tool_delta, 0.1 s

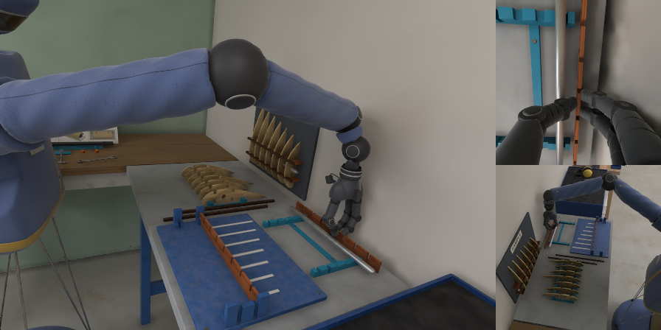R 335 457 823, 2 100 1, 89 -3 45, 0, tips 0 -12 176, 15 11 178, -15 11 177. Base. Camera 497, 4 32 95, 99 -11 0

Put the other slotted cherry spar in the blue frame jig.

R500500486t500522489i500483493m500483493 B500500500
